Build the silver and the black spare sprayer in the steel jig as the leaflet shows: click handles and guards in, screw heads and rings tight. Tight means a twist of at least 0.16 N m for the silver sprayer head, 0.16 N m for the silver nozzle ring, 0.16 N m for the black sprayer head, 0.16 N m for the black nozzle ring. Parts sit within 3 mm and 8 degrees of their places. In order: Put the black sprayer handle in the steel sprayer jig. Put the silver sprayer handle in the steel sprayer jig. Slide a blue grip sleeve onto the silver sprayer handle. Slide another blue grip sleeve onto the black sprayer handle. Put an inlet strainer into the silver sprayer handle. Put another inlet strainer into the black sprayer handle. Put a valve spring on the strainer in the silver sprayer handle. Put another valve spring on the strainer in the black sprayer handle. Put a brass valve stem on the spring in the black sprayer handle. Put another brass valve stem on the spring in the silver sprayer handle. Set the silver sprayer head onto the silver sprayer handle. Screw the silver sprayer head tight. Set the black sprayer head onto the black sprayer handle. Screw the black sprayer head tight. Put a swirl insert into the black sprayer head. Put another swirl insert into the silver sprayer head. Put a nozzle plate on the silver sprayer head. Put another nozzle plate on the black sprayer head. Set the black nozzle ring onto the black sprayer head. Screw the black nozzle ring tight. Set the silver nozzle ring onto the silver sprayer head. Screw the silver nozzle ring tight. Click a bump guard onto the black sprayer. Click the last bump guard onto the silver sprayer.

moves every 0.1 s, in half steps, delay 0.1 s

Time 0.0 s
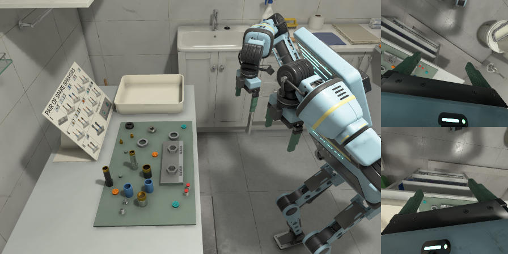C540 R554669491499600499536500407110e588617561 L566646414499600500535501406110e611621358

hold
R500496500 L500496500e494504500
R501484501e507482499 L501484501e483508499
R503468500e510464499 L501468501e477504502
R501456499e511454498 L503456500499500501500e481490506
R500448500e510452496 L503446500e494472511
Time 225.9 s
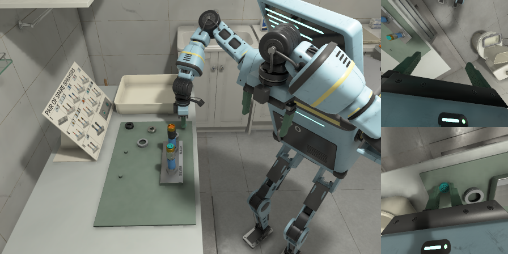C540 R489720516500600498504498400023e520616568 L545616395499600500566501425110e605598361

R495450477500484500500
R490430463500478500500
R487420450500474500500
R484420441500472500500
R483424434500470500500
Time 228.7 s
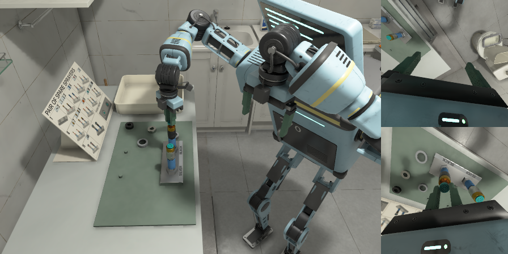C540 R478680473499600498566499425023e504608545 L545616395499600500566501425110e605598361

R504514502
R503514500500500497500
R500510500
R500508500
R499504499
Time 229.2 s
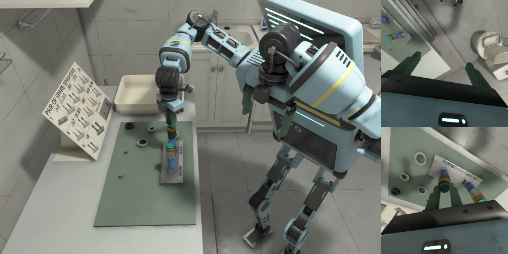C540 R479683473501600498566498425023e503609544 L545617395499600500566501425110e605598361

R499502499
R501500499
R504502502
hold
R498502504
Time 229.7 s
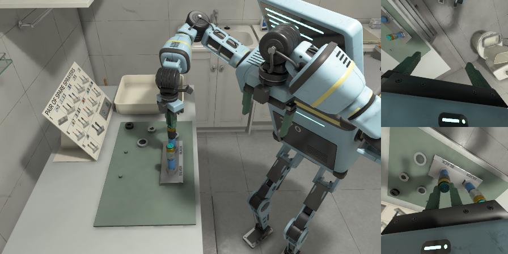C540 R479684473501600498566498425023e503609544 L545616395499600500566501425110e605598361

R497502503
R499504499
hold
hold
hold
R500500500500500500518
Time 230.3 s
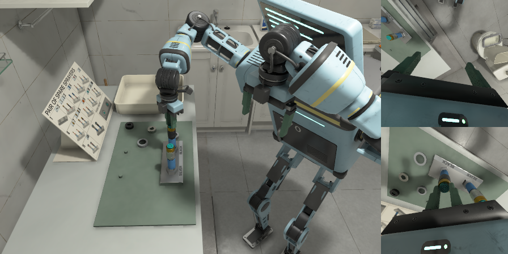C540 R479684473501600498566498425023e503609544 L545617395499600500566501425110e605598361

hold
hold
hold
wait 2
R499490501500494500520
R494480505500490500500
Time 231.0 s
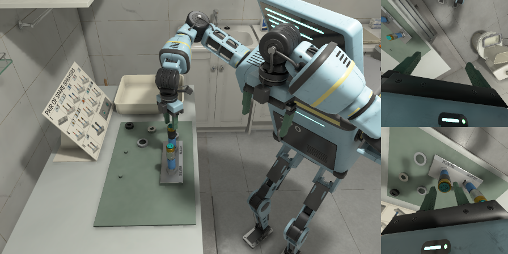C540 R479684473501600498566498425041e503609544 L545616395499600500566501425110e605598361

R487478512500486500500
R477482519500482500500
R459490532500474500500
R446500544500468500500
R440510550500464500500
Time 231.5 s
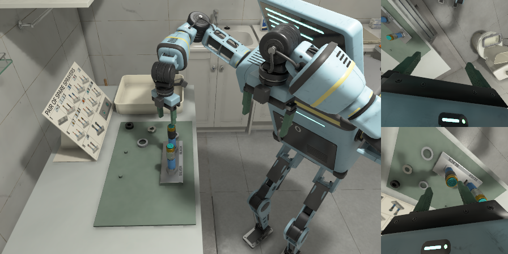C540 R473680478501600498577499436061e504612548 L545616395499600500566501425110e605598361

R438516551501464501500
R440522550501464501500
R440526547501462501500
R441530546500462500500
R441532546500462500500
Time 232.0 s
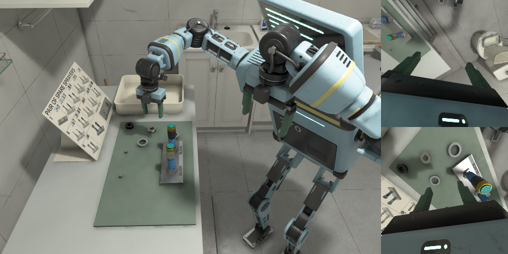C540 R457684491500600499594499466061e503620552 L545616395499600500566501425110e605598361

R443534547501462501500
R444536546501462501500
R444538543500462500500
R446538542499464501500
R447540540500464503500
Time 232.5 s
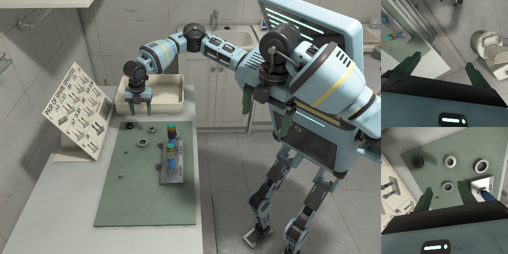C540 R443693502500600499600500497061e500624550 L545616395499600500566501425110e605598361

R449544542500462503500
R450548540500462500500
R453552538500464500500
R459550529499466501500
R469544523499470501500
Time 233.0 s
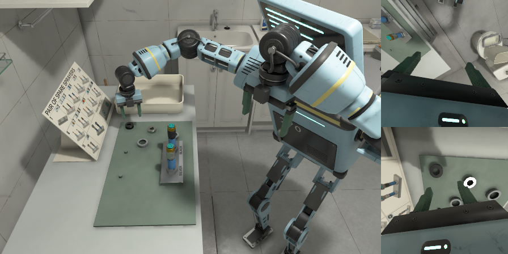C540 R427707514500600499594500533061e495629543 L545616395499600500566501425110e605598361

R481536515500478503500
R488528508501484501500
R493522504500488500500
R496520504500490500500
R499512501
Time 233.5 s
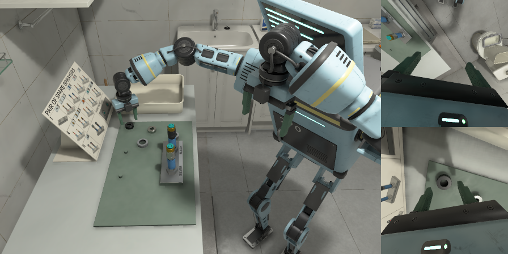C540 R422716518500600498586501551061e492635538 L545616395499600500566501425110e605598361

hold
hold
hold
hold
R500514500
R500528500500498500500
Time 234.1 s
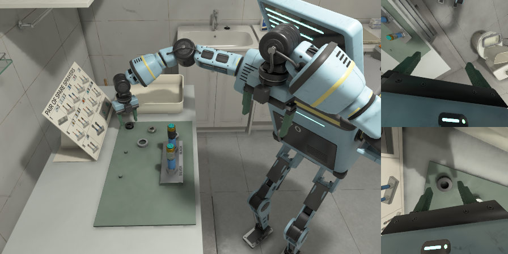C540 R422717518500600498585501553061e492635538 L545616395499600500566501425110e605598361

R500530500
R500524500
R501514501
hold
hold
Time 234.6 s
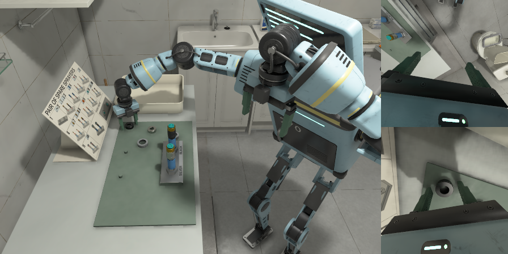C540 R422724518500600498584501554061e491638536 L545617395499600500566501425110e605598361

R500500500500500500474
hold
hold
hold
hold
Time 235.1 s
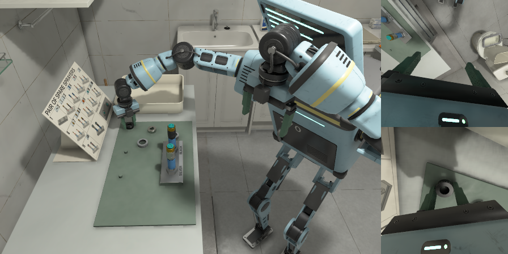C540 R422724518500600498584501554040e491638536 L545616395499600500566501425110e605598361

hold
R501488499500494500494
R503478497500490500500
R506472495500488500500
R512470492500486500500
R523460481500476500500
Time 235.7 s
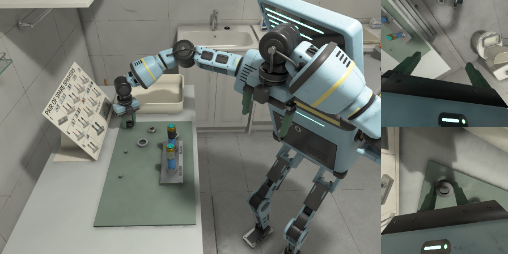C540 R423720517500600498581501559040e492636538 L545616395499600500566501425110e605598361

R535448473500468500500
R542442466501466499500
R547446465501464499500
R548450461499464499500
R550452460499464499500
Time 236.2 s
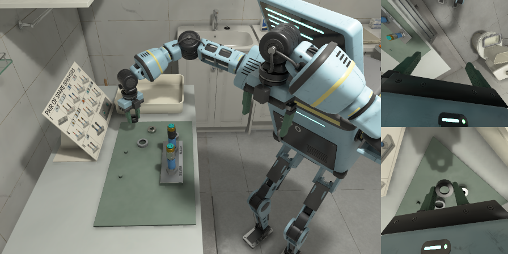C540 R431708511499600499564501577040e497630547 L545616395499600500566501425110e605598361

R553454460500464497500
R553454460501464499500
R553456457500464500500
R554458456499462499500
R554462456499464499500
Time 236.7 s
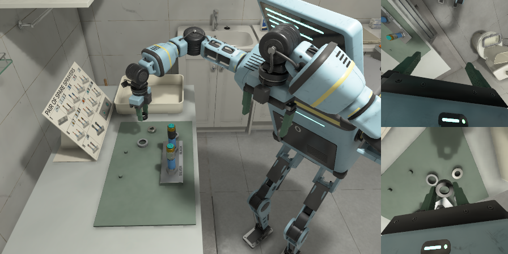C540 R446694499499600499531501595040e501629553 L545617395499600500566501425110e605598361

R556462454500464500500
R556462454500464500500
R557464453499464499500
R557468453499464499500
R559470452500462500500
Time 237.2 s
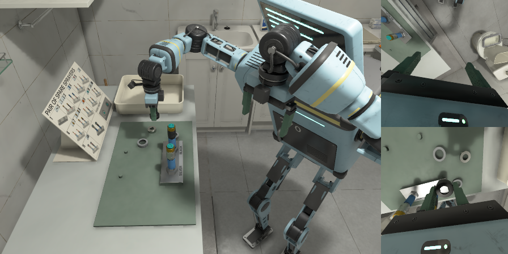C540 R461683487499600498497502600040e502625553 L545616395499600500566501425110e605598361

R557476453500464500500
R554484456499468499500
R544494465499474499500
R529504476499482499500
R516510485500488500500
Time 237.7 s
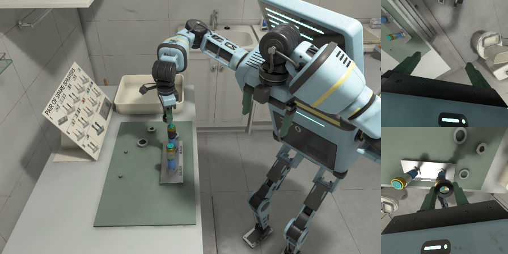C540 R475678476499600498468501595040e501619549 L545616395499600500566501425110e605598361

R510512493500492500500
R503508497500496500500
hold
hold
hold
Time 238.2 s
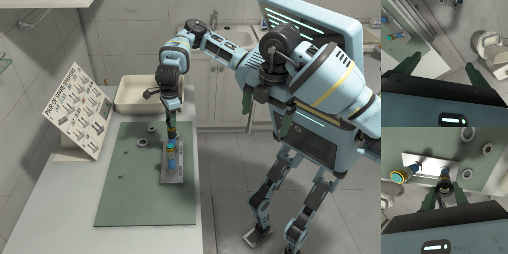C540 R479680473500600498460501592040e501618547 L545616395499600500566501425110e605598361

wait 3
R500506500
R500512500
R501516501
R501514501
R500512500
R500508500
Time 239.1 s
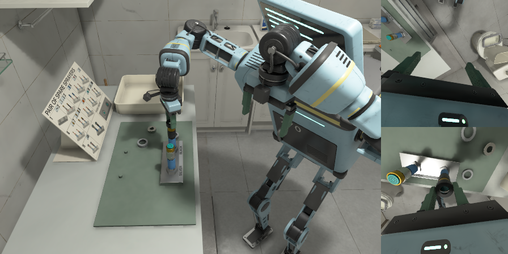C540 R479683473500600498460501592040e500619547 L545617395499600500566501425110e605598361

hold
R501502501
R499502501
R496500501
R497500500
